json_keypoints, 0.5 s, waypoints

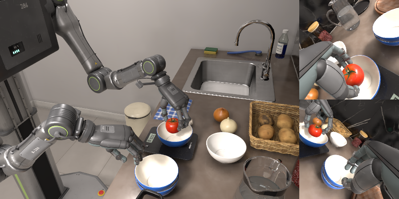R 645 -211 175, 22 13 -97, 84 48 26, 21, tips 18 36 148, 25 75 149, 4 75 149, -15 76 145, -33 78 130. L 716 63 124, -1 0 -100, -91 42 1, 60, tips 18 -17 148, 28 -95 149, 7 -95 149, -12 -50 70, -26 -48 64. Camera 933 -717 736, -32 79 -52, 94 34 -6
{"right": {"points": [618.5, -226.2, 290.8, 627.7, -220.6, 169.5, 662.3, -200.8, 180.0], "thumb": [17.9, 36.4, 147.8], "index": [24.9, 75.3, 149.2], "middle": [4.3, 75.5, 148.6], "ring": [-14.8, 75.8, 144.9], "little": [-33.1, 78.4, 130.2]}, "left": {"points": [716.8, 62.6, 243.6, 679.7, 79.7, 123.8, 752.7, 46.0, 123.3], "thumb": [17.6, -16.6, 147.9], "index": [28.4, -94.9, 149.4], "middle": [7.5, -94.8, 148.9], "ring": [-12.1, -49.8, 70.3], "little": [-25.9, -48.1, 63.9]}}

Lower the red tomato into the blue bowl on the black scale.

{"right": {"points": [618.4, -226.2, 290.8, 627.8, -220.4, 169.5, 662.3, -200.3, 180.2], "thumb": [17.9, 36.8, 147.9], "index": [25.7, 75.3, 149.0], "middle": [4.3, 74.6, 148.7], "ring": [-14.8, 75.7, 145.0], "little": [-33.0, 78.5, 130.2]}, "left": {"points": [715.4, 60.8, 236.5, 684.7, 74.5, 116.6, 745.2, 46.6, 116.4], "thumb": [18.5, -22.1, 148.1], "index": [27.9, -92.5, 149.1], "middle": [7.4, -93.2, 149.1], "ring": [-12.5, -49.3, 69.8], "little": [-25.4, -48.1, 63.8]}}
